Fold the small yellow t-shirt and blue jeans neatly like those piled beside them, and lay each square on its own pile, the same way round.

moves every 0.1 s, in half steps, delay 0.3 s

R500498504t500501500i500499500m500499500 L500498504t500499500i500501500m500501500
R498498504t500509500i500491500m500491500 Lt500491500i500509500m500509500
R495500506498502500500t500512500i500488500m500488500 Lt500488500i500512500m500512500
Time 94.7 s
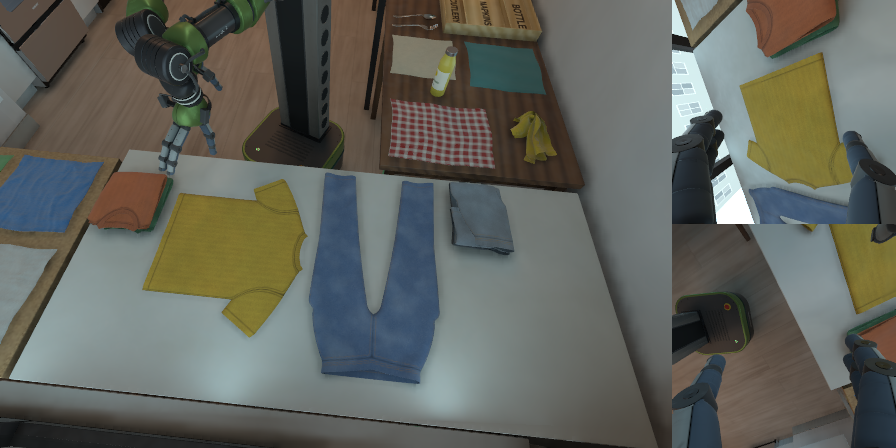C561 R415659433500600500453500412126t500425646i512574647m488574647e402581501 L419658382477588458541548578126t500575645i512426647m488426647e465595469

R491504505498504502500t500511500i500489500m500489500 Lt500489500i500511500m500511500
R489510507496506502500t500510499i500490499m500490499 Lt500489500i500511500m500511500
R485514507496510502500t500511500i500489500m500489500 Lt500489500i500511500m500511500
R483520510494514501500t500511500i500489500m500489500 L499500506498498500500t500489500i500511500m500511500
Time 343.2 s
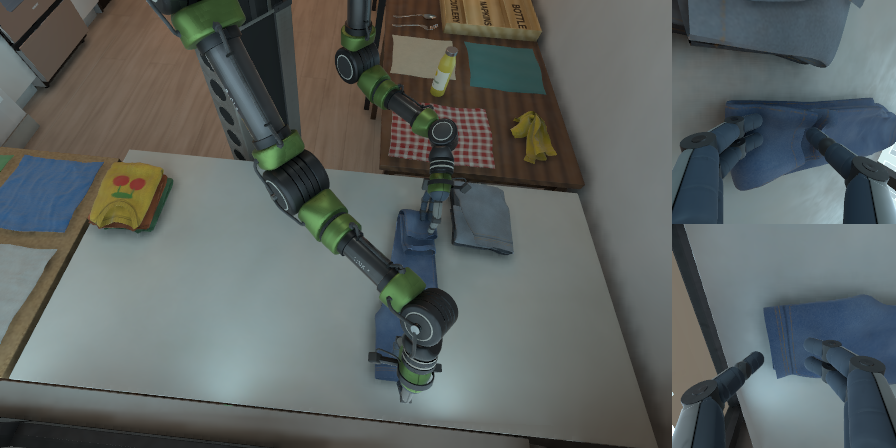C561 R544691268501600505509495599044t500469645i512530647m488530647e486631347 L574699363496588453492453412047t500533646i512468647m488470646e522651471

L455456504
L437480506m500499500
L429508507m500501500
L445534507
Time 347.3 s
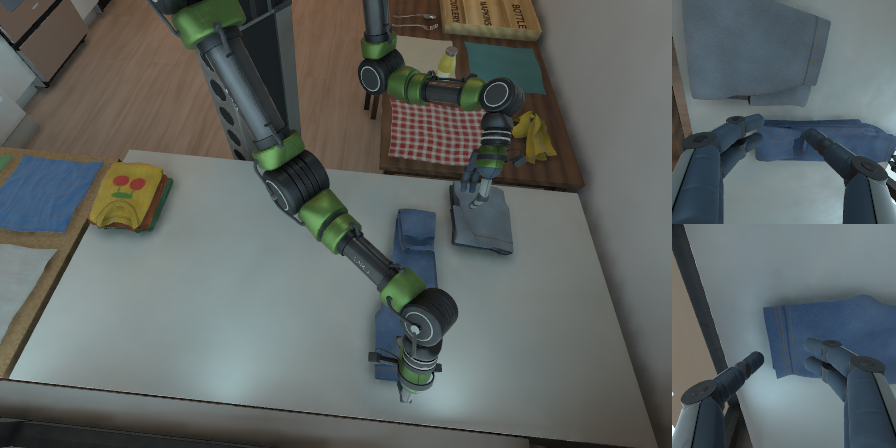C561 R544691268501600505509495599044t500469645i512530647m488530647e486631347 L596671368498598478492478403043t500531645i512470646m488470646e539647455

R500510500 L584488524508500499500
R500510500 L580488524508500499500
R498512502 L576490523506500499500
R498512502 L570492523506500499500
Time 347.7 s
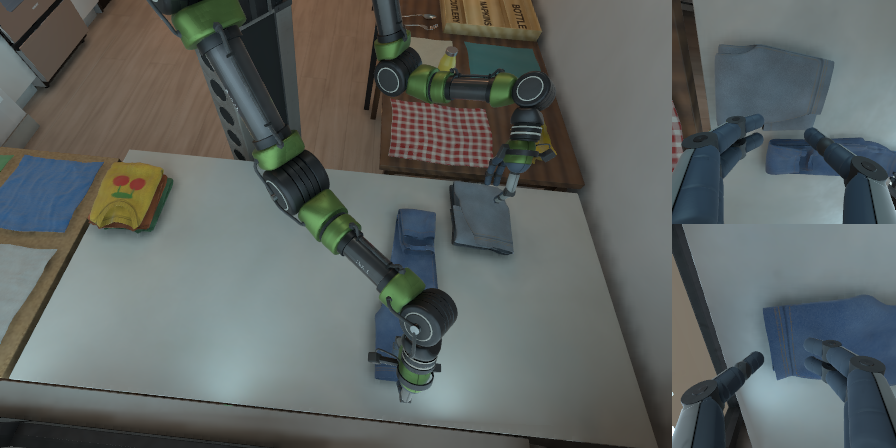C561 R544692268501600505509495599044t500469645i512530647m488530647e486631347 L611668372498599484491483402043t500531645i512470646m488470646e549643450

R498512502 L564494522506500499500
R500510500500500502500 L558496520506500499500
R500506500 L550496519
R500504500 L543496514504500498500
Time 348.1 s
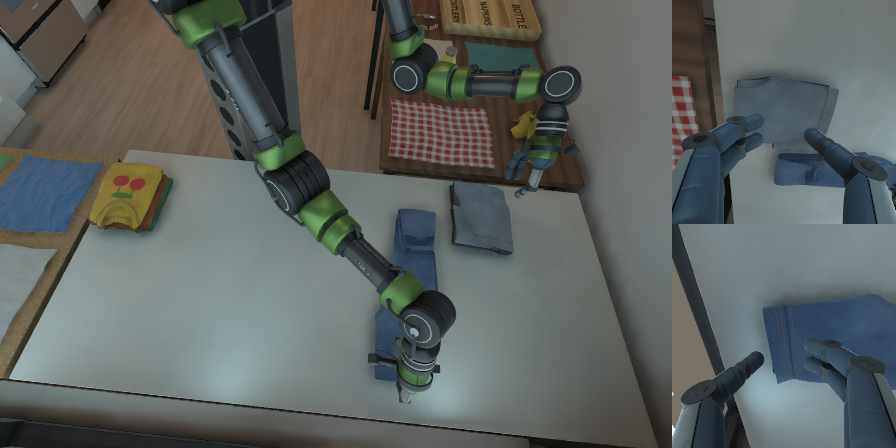C561 R544694268501600505509495599044t500469645i512530647m488530647e486631347 L625667376498599488491488401043t500531645i512470646m488470646e559638447

L527498511
L514498505
R498498502
L500496502
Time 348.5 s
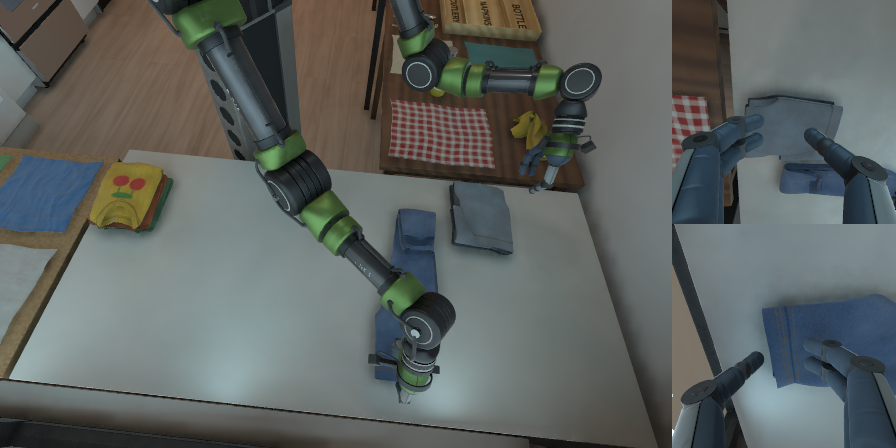C561 R544696268500600505509495599044t500469645i512530647m488530647e487630346 L634667379498600491491491401043t500531645i512470646m488470646e565634446

hold
hold
R498500502t500499500i500501500m500501500
R500504502
R500510502
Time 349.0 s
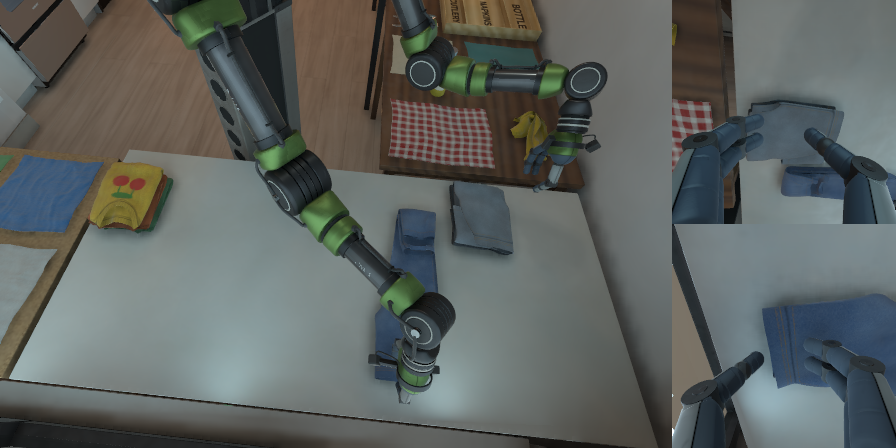C561 R544696268500600505509495599044t500469645i512530647m488530647e487630346 L636666379499600492491491401043t500531645i512470646m488470646e566634445

R502514502502500498500
R502516502
R502518500
R500520502
R500522502
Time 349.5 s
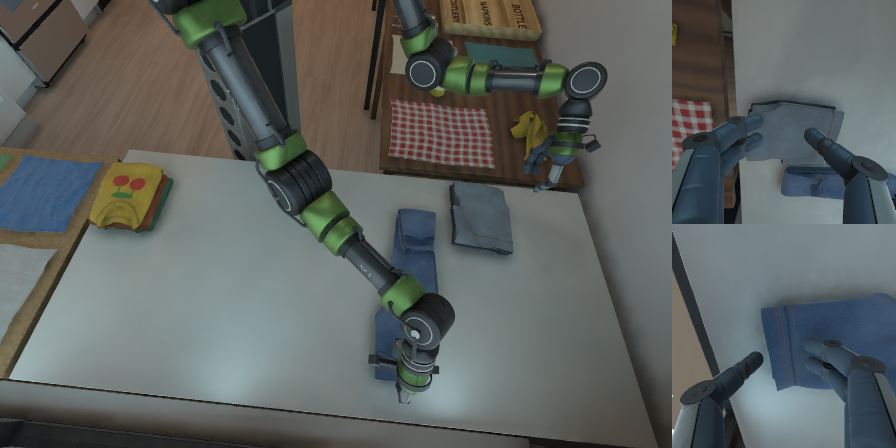C561 R544698268500600505509495599045t500468645i512531647m488531647e487630346 L636666379499600492491491401043t500531645i512470646m488470646e566634445

R498520502
R498518502
R498514502
R498512502
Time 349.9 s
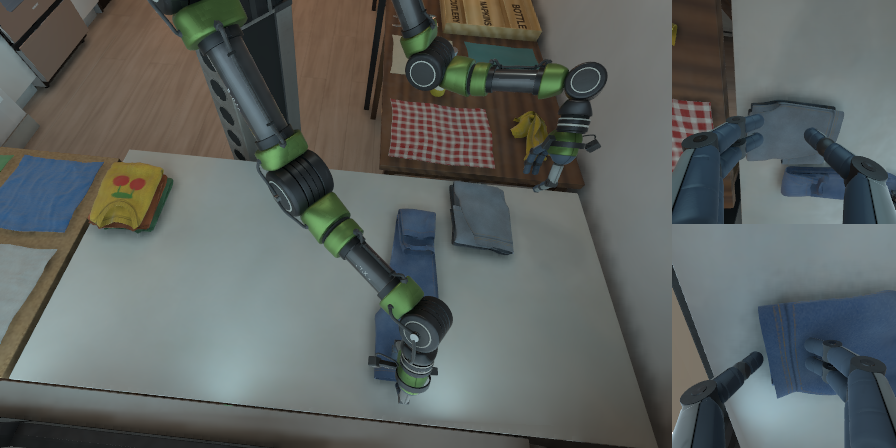C561 R545701268501600506509494599045t500468645i512531647m488531647e488629345 L636666379499600492491491401043t500531645i512470646m488470646e566634445

hold
hold
hold
R498502502504500500500
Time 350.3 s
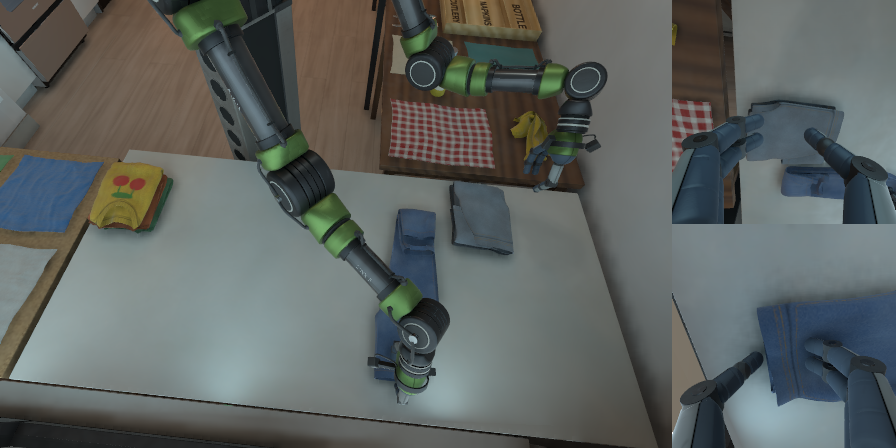C561 R545704268501600506509494599045t500468645i512531647m488531647e489629345 L636666379499600491491491401043t500531645i512470646m488470646e566634445

R497502506506500501500t500504499i500497499m500497499
R499502508t500509498i500493499m500493499
R499502510504500500500t500510498i500492499m500492499
R499502510t500513497i500489498m500489498
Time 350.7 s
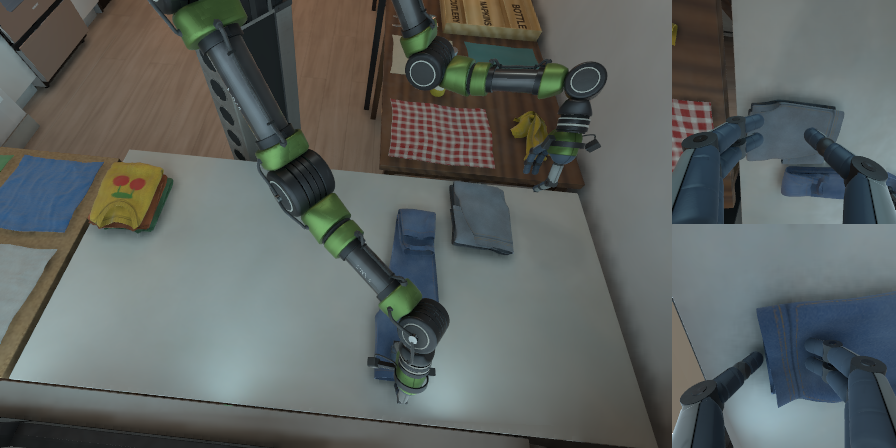C561 R545705268501600506509494599045t500468645i512530646m488530647e489628344 L636666379499600491491491401043t500531645i512470646m488470646e566634445

R497500510504500498500t500513496i500488497m500488497
R497502508t500512497i500489498m500488498
R497500508504500500500t500509497i500491498m500490498
R499500508504500500500t500507499i500492499m500492499
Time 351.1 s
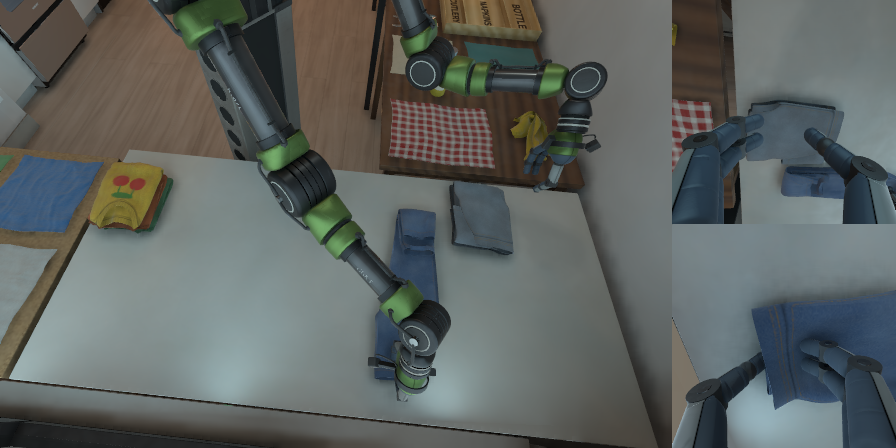C561 R545705269501600509509491599029t500478643i512524646m488524646e489628344 L636666379499600491491491401043t500531645i512470646m488470646e566634445

R499500508506500501500t500506499i500492499m500493499
R499500508506500499500i500493499m500494499
R497500508508500499500t500505499i500493499m500493499
R497500510512500499500t500506498i500493498
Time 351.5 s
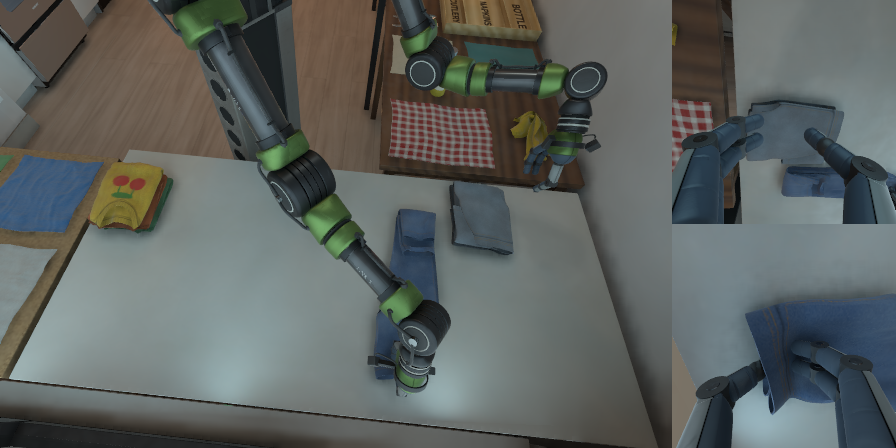C561 R545705270501599512509488599008t500489640i512515644m488514644e489628344 L636666379499600491491491401043t500531645i512470646m488470646e566634445

R499500512516500500500i500493498m500494498
R499500510514500499500t500506498i500493498m500494498
Ri500493498
Rt500506498i500493498
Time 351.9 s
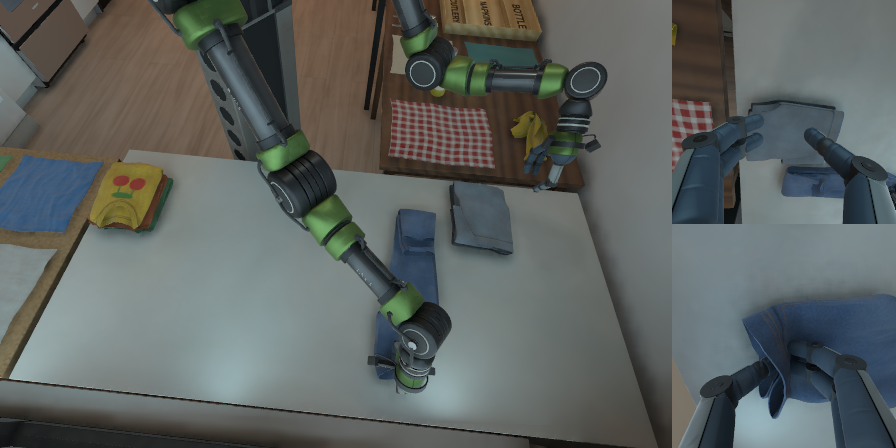C561 R545705271502599516509484598003t500491641i512512644m488510644e489627343 L636666379499600491491491401043t500531645i512470646m488470646e566634445

Rm500494498
Rt500507498i500493498
hold
hold
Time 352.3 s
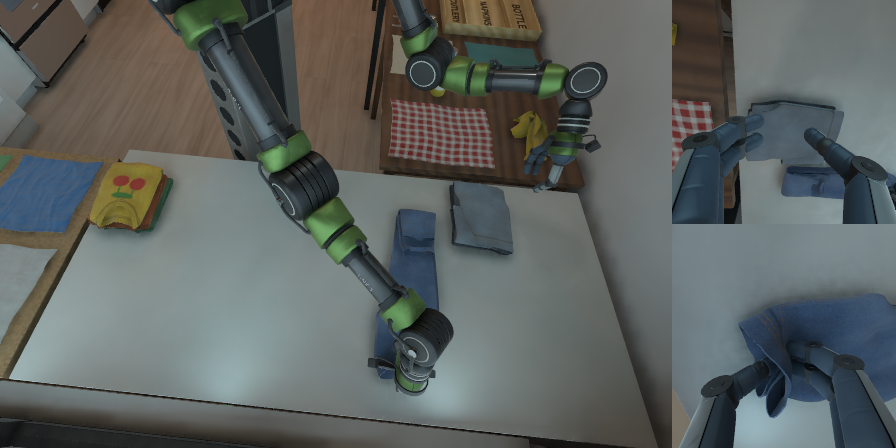C561 R545705272502597522509478597001t500492641i512510644m488509644e490624340 L636666379499600491491491401043t500531645i512470646m488470646e566634445

R498492504498500500500t500508497i500492497m500493498
R497482506496500500500
R497470510494500499500
R499464514492500501500i500492497
R500456516490500501500t500508497i500492497
R500450518490500501500m500492497
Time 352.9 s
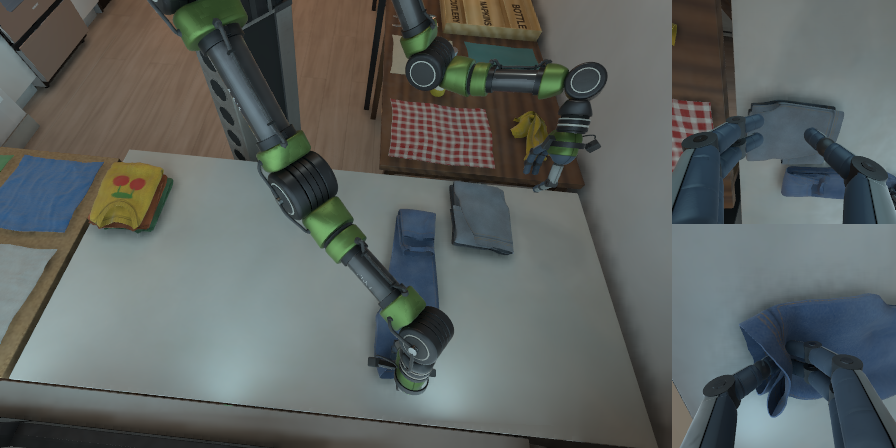C561 R545703273502598521509479597000t500492642i512510645m488509645e490625341 L636667379499600492491491401043t500531645i512470646m488470646e566634445

R500444520i500492497
R500440524494500499500
R501436530
R501434534496500502500
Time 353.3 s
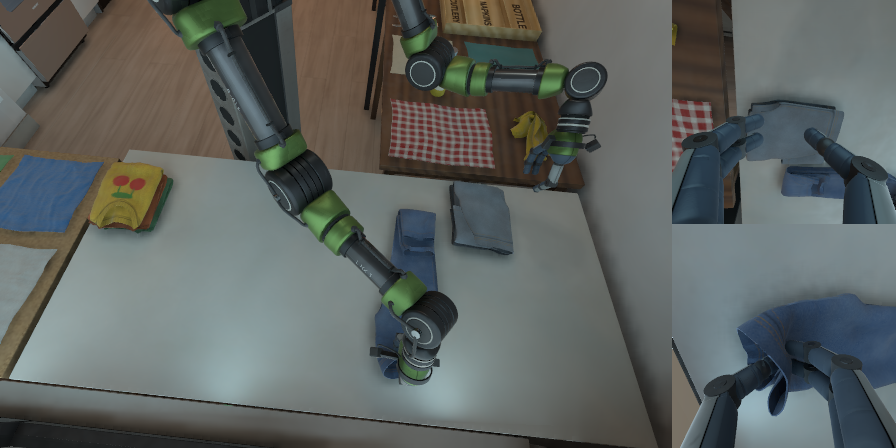C561 R545696275502599516509484598000t500493642i512510645m488509645e487630346 L636666379499600492491491401043t500531645i512470646m488470646e566634445

R502434540494500501500
R502434542494500501500
R503436549492500501500
R501438550492500501500i500491497
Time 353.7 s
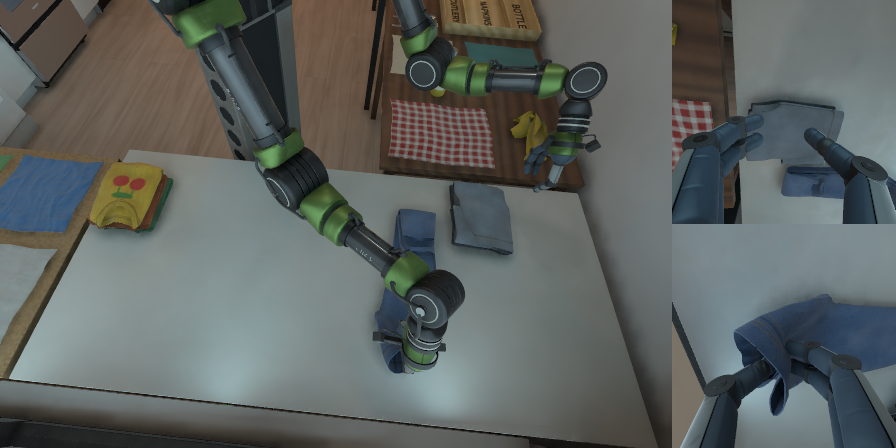C561 R546686280502599513509487599000t500492642i512510645m488509645e485634351 L636666379499600492491491401043t500531645i512470646m488470646e566634445

R503442555492500501500
R503448558492500501500
R504452561492500501500t500509496
R502458562490500501500
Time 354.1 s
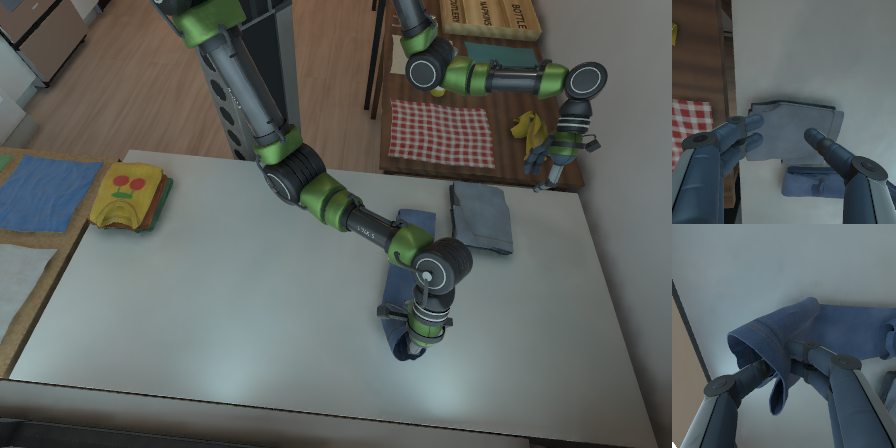C561 R547675288501600508509492599000t500492642i512509645m488509645e484637356 L636666379499600492491491401043t500531645i512470646m488470646e566634445

R504462563488500501500
R502468562488500501500
R502472562490500501500
R502478560490500501500m500492497
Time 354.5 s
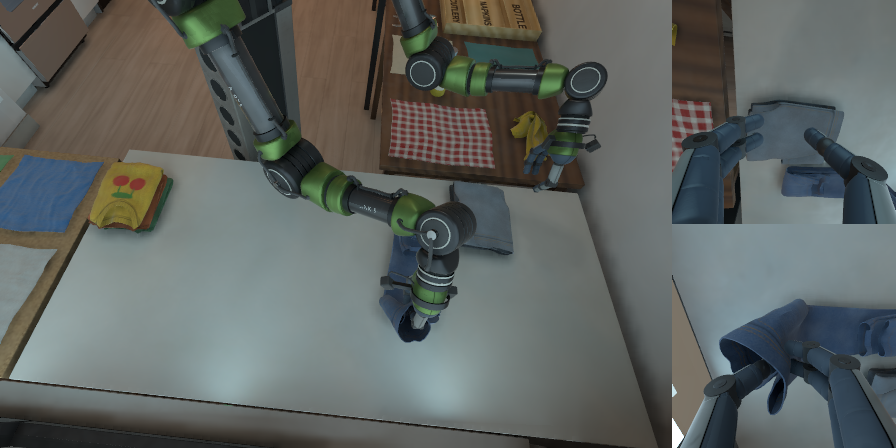C561 R547667297501600502509498600000t500492642i512509645m488509645e483639362 L636666379499600492491491401043t500531645i512470646m488470646e566634445

R503484557490500501500
R503488553488500501500
R501490548490500501500t500510496
R502492544490500501500
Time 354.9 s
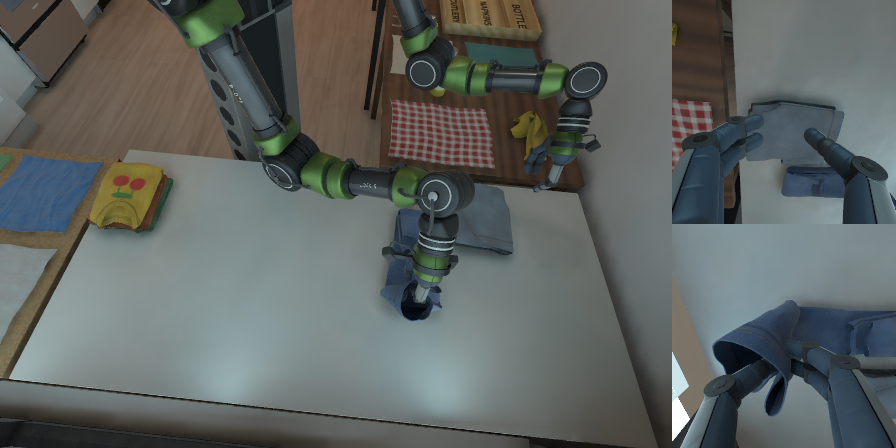C561 R548663308500600495509505599000t500492642i512509645m488509645e482642368 L636666379499600491491491401043t500531645i512470646m488470646e566634445

R502494538492500501500m500492497
R501496530492500501500i500491496m500491496
R500498520
hold
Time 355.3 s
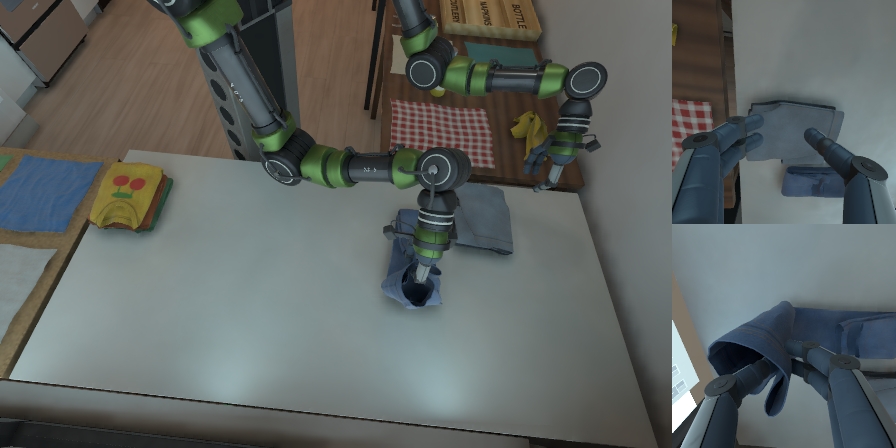C561 R549662316499599489509511599000t500492643i512509645m488509645e480644373 L636666379499600491491491401043t500531645i512470646m488470646e566634445

hold
hold
hold
hold
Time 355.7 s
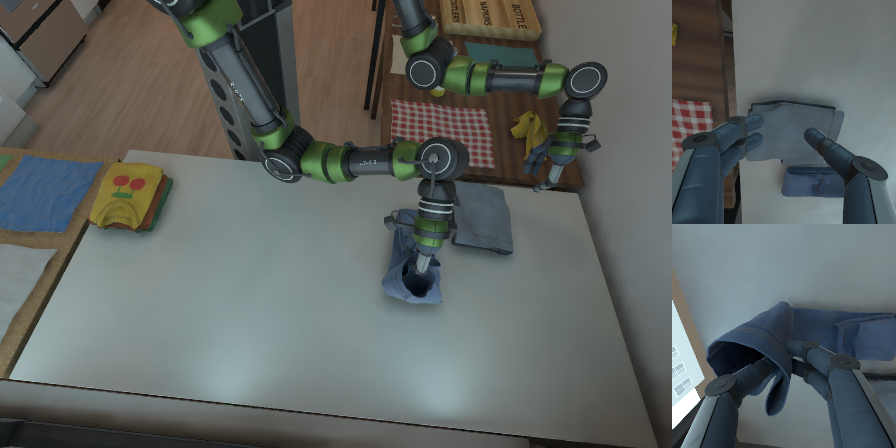C561 R549662319499599486509514599000t500492643i512509645m488509645e479644376 L636666379499600491491491401043t500531645i512470646m488470646e566634445

R496498500
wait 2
R497500508498500500500
R498500518496500500500
R499498528494500501500
R501498534492500501500
R502498540492500501500
R502500544490500501500
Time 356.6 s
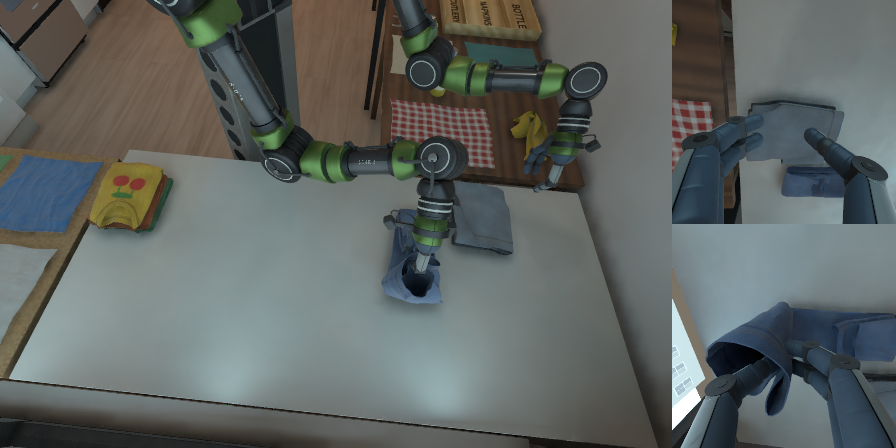C561 R549662319499599486509514599000t500492643i512509645m488509645e479645376 L636666379499600491491491401043t500531645i512470646m488470646e566634445

R502500546490500501500
R501502550488500501500
R503502553488500501500
R503506555486500501500
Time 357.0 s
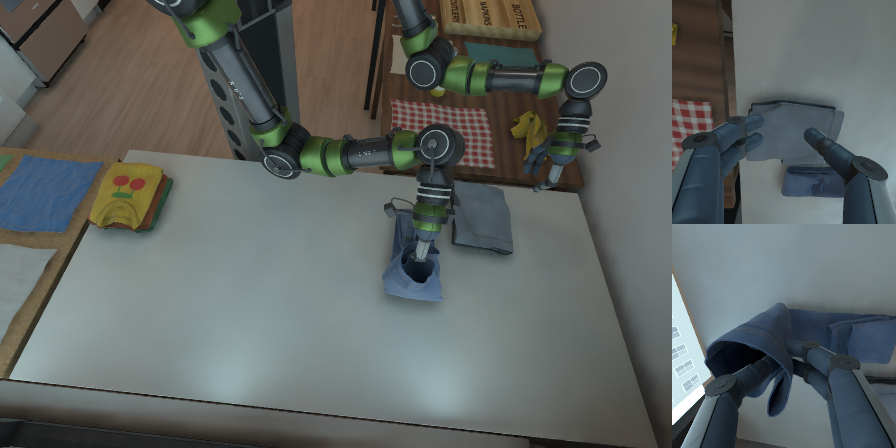C561 R550662325498598481509519598000t500492643i512509645m488509645e478646380 L636666379499600491491491401043t500531645i512470646m488470646e566634445

R503512555486500501500
R501516556484500500500
R503520557484500500500
R503522558484500500500
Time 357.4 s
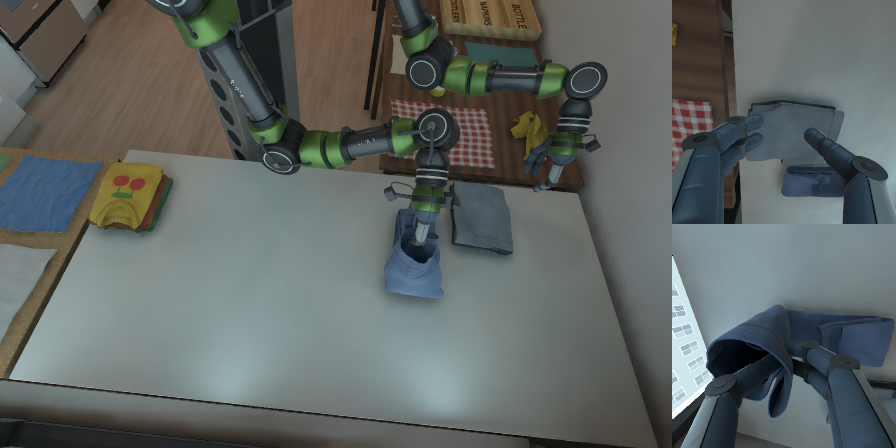C561 R551662334498596473509527596000t500492643i512509645m488509645e476647384 L636666379499600491491491401043t500531645i512470646m488470646e566634445

R503526558486500503500
R503528558486500501500
R503532557488500501500
R503536555488500501500
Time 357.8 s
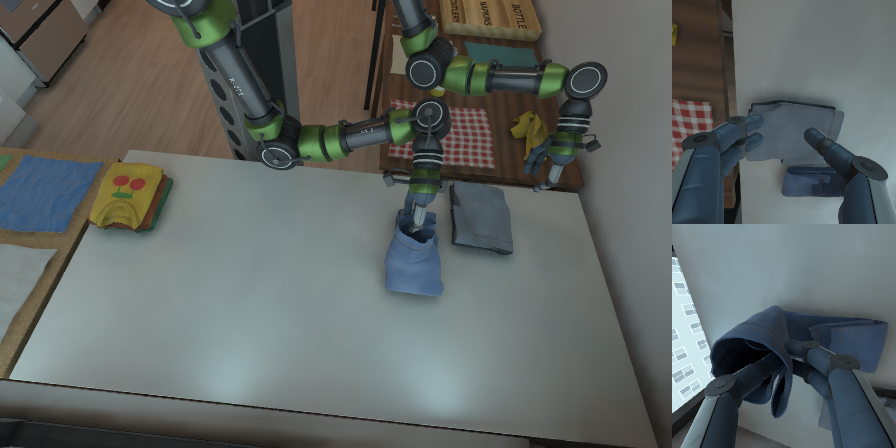C561 R552666343497593464509536593000t500492643i512509645m488509645e473648388 L636666379499600491491491401043t500531645i512470646m488470646e566634445

R501538552488500501500
R501540550490500501500
R502542546490500501500
R502544542492500501500
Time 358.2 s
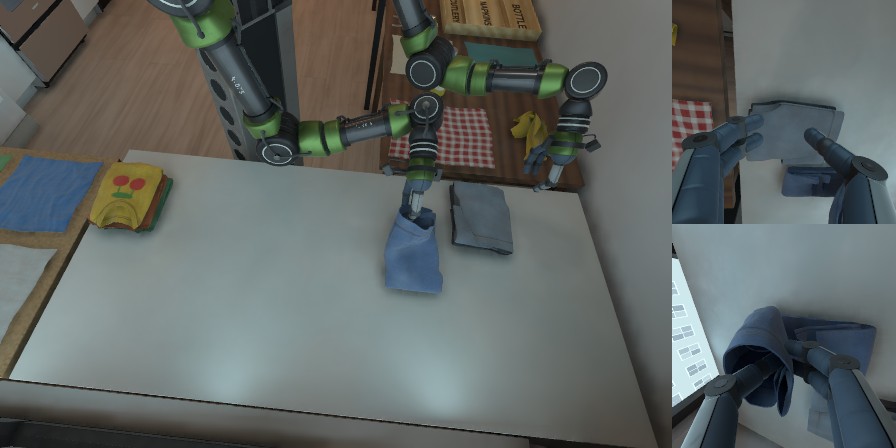C561 R552671353496590457508544590000t500492643i512509645m488509645e472648391 L636666379499600491491491401043t500531645i512470646m488470646e566634445

R500544540492500501500
R501544536492500499500
R501542532494500499500
R500542526496500500500
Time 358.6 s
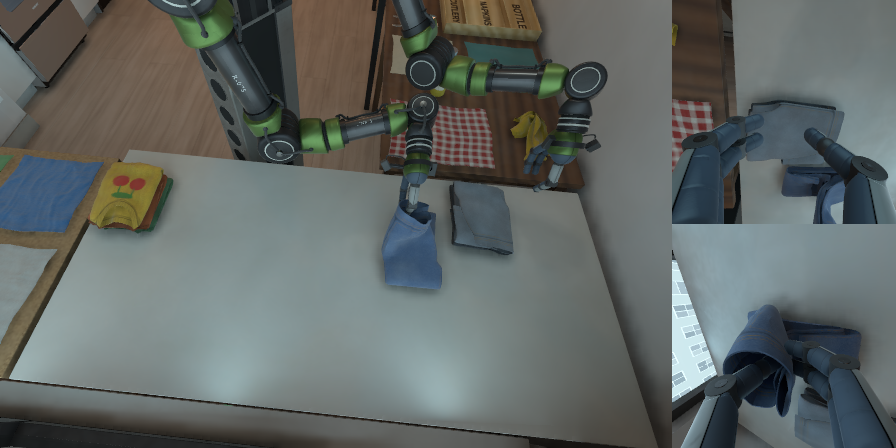C561 R553678361495587451508549587000t500492643i512509645m488509645e472648393 L636666380499600491491491401043t500531645i512470646m488470646e566634445

R500540522498500500500
R498538518498500500500
R499534516498500500500
R497530512
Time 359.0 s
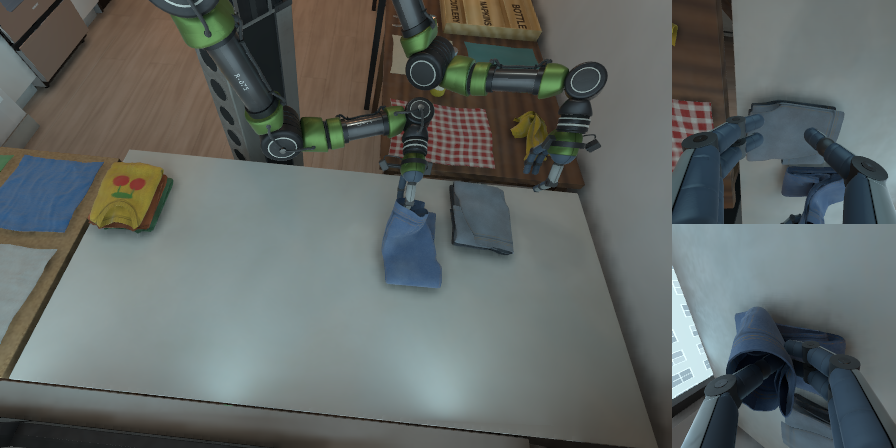C561 R554686366495585447508553584000t500492643i512509645m488509645e473648395 L636666380499600491491491401043t500531645i512470646m488470646e566633445

R497520508
hold
hold
hold
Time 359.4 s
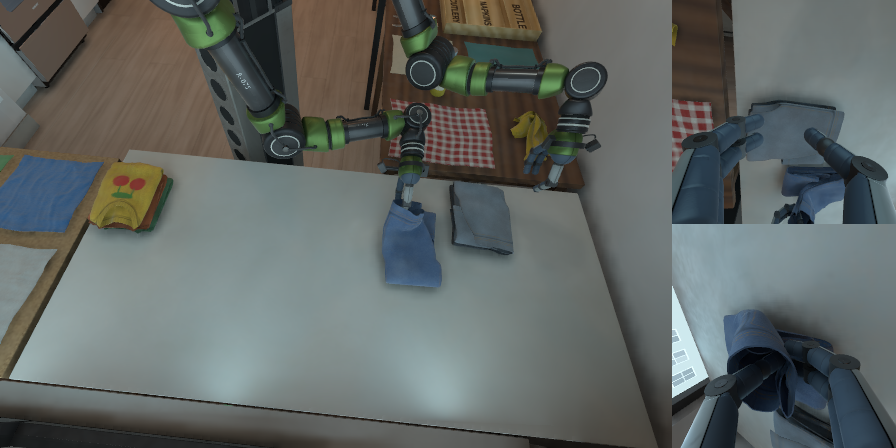C561 R554692369495584446508554584000t500492643i512509645m488509645e474647396 L636667380499600491491491401043t500531645i512470646m488470646e566633445

R499500508
R499502514504500498500t500506498i500495498m500495498
R499502516508500499500t500496501i500504500m500504500
R499500516514500499500t500491502i500507501m500507501
R499500516520500498500t500485502i500512501m500513501
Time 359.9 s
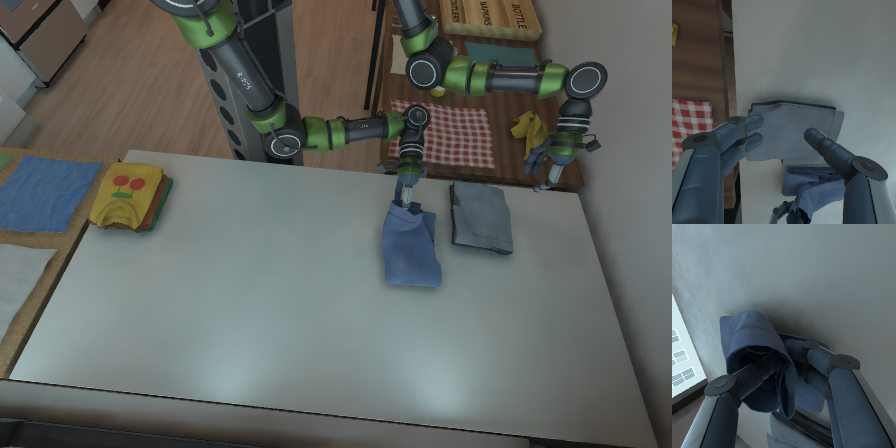C561 R554693370495584446508554584000t500492643i512509645m488508645e474647396 L636667380499600491491491401043t500531645i512470646m488470646e566633445

R500502518526500498500t500490502i500507501m500508501
R500506524530500497500t500492501i500508501m500508501
R499508528532500497500i500504500m500503500
R499508532534500497500t500498500i500503500m500502500
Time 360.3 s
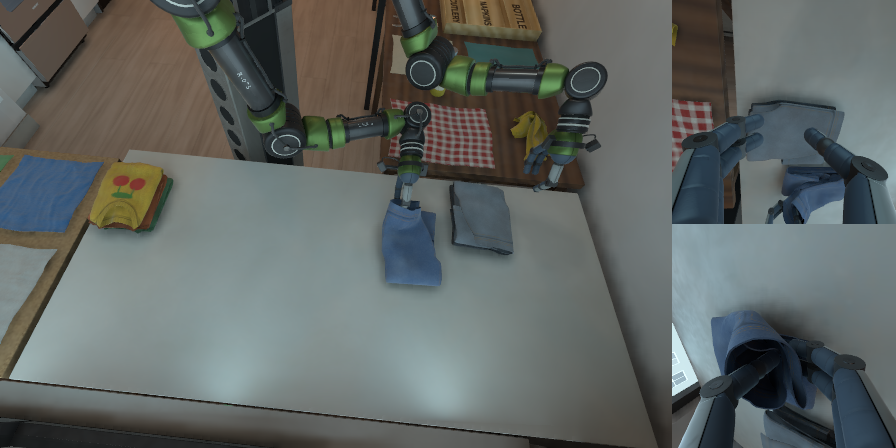C561 R554694373496588452508548587014t500484645i512515646m488515646e474647396 L636667380499600491491491401043t500531645i512470646m488470646e566633445

R501508536534500497500
R502506540534500497500
R502506542532500497500
R502502542528500497500
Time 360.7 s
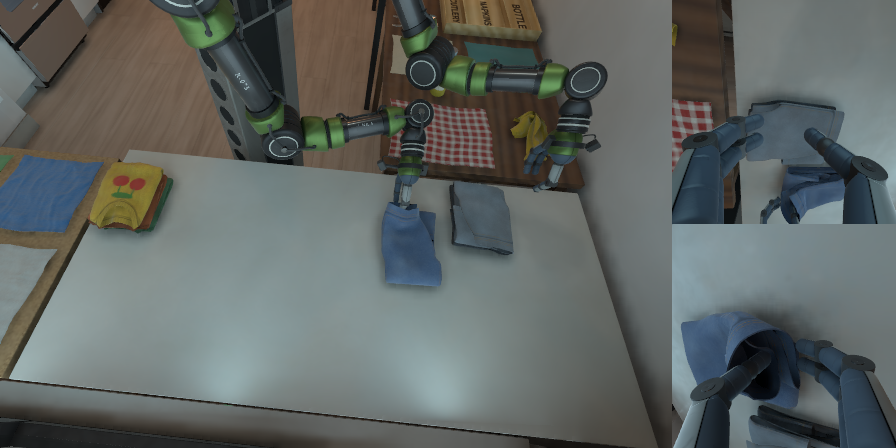C561 R555696378497595469509531595028t500477646i512522646m488522646e473648395 L636667380499600491491491401043t500531645i512470646m488470646e566633445

R500496542526500496500
R500488538522500498500
R501482534520500498500
R502470524516500498500
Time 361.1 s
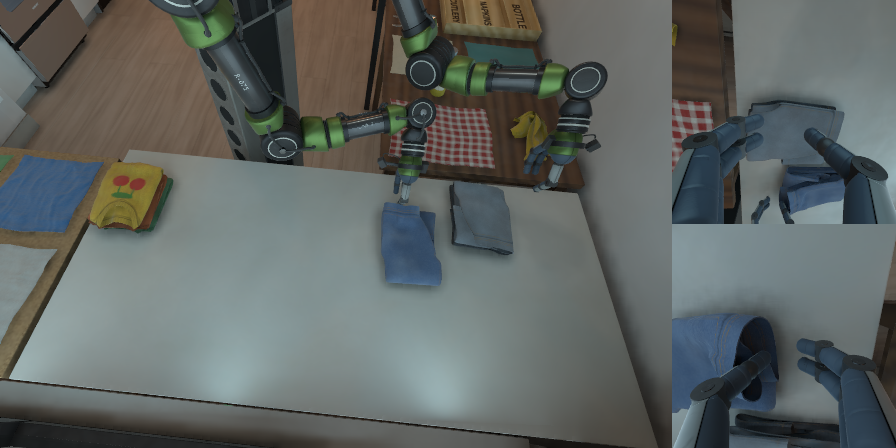C561 R555697385499599487509513599028t500477646i512522646m488522646e472648395 L636667380499600491491491401043t500531645i512470646m488470646e566633445

R500460516514500499500
R497450508512500499500
R498450504
R496464502
